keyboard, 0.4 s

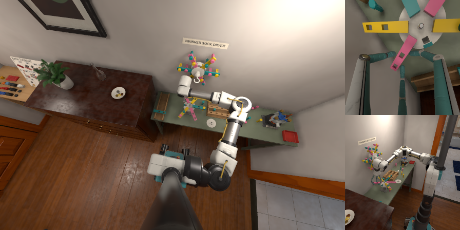R 116 936 537, 11 98 17, -94 16 -31, 45, tips 0 -29 200, 26 15 200, -26 14 200. Base. Camera 1853, 0 93 36, 100 0 0

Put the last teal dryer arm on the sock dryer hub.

> a22 r16 s11 k1 q6 x1
